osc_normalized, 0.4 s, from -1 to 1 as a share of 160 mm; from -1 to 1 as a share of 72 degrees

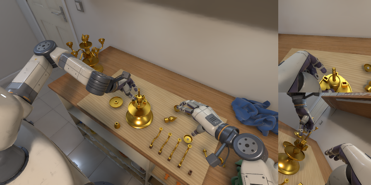R 497 -246 1090, 22 49 -84, 34 77 54, 96, tips 15 -12 123, 21 106 124, 4 106 125, -13 107 122, -28 104 102. L 506 18 1068, 26 -44 -86, -87 -50 -1, 24, tips 15 -19 125, 15 -74 125, 6 -43 74, -10 -40 66, -21 -39 60. Base. Camera 131 -288 1603, 54 40 -74, 59 -81 -1

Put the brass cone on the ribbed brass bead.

[0.000, 0.000, 0.000, 0.000, 0.000, 0.000, -1.00, 0.000, 0.000, 0.000, 0.000, 0.000, 0.000, 0.000, 0.000, 0.000, 0.000, 0.000, 0.000, 0.000, 0.000, 0.000, -0.024, 0.036, 0.057, 0.000, 0.000, 0.000, 0.49, 0.000, 0.000, 0.000, 0.000, 0.000, 0.000, 0.000, 0.000, 0.000, 0.000, 0.000, 0.000, 0.000, 0.000, 0.000, 0.000, 0.000, 0.000]
